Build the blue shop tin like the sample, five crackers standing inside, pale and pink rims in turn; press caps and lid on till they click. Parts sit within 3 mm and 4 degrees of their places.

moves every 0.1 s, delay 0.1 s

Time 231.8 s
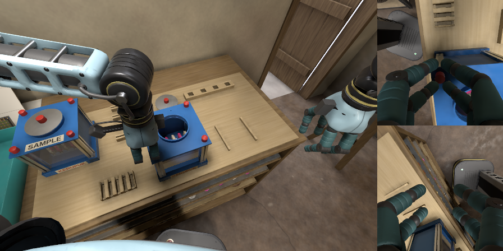C554 R577586305500600500487500401036t518474631i519526631m481526631r481474631e626542247 L474595302492600498472500596000t519507632i519492632m481492631r481510631e403528298 E507554

Lr500495500
Lt500496498i500505497m500504498r500496498
L499504499i500506497m500505498r500496498
L499509499i500506497
L499513499t500495498i500508497m500506498r500495498
L499515499
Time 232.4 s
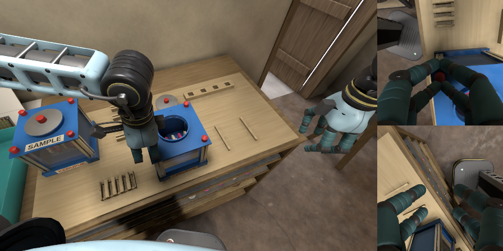C554 R577586305500600500487500401036t518474631i519526631m481526631r481474631e625542247 L474596302492600498472500596000t519505631i519493632m481495631r481508631e403529298 E507554

L499516499t500496498
L498517499t500495498i500507497r500494498
L497518499
Lt500496498m500506498
Li500506497
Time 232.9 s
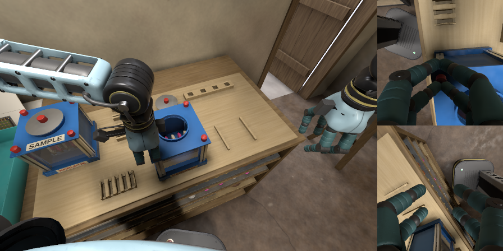C554 R577587306500600500487500401036t518474631i519526631m481526631r481474631e625542249 L474599303493600499472499596000t519505631i519493632m481495631r481509630e402530299 E507554

hold
hold
hold
L496505500t500497498i500506497
L499495501
L510485506
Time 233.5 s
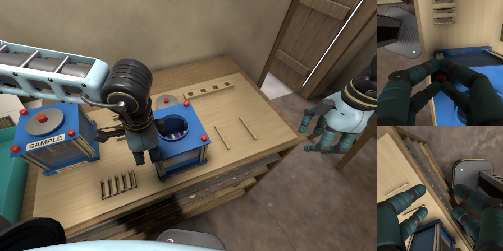C554 R577587306500600500487500401036t518474631i519526631m481526631r481474631e625542249 L474599302494600500472499596000t519505631i519493632m481494630r481508630e402531299 E507554

L525478511i500505498
L545479516t500498499e547482521
L561486520r500495498
L569494524
L569499525i500504498
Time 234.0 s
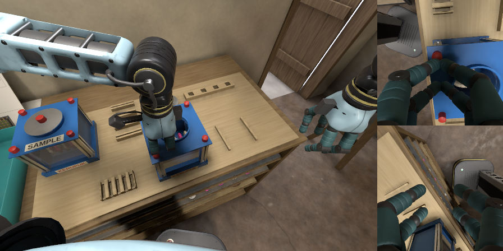C554 R577586305500600500487500401036t518474631i519526631m481526631r481474631e626541247 L486592306491600498472500596000t519506631i519493631m481495631r481507631e415525303 E507554

L556507521
L539515514
L520520507t500498499m500505498
L508521502i500504498
L501520500r500496498
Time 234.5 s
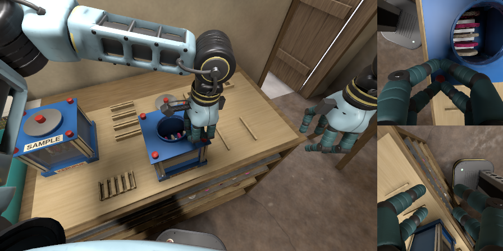C554 R576586305500600500487500401036t518474631i519526631m481526631r481474631e625541247 L506595314491600497472500596000t519506631i519493631m481495631r481507631e436527309 E507554

L499518499t500497499
L497518500
hold
hold
Lr500494499
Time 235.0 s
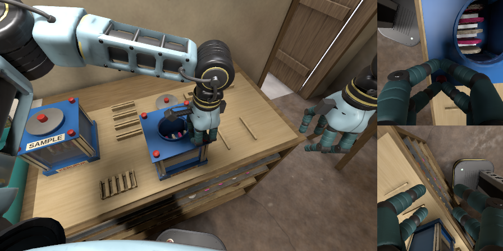C554 R577586306500600500487500401036t518474631i519526631m481526631r481474631e626542249 L508598315494600499472499596000t519506631i519493631m481495630r481509630e437529312 E507554

hold
Li500504498m500505499
L497510501t500498499
L497500501r500494499
L495490508
L491480519r500494499
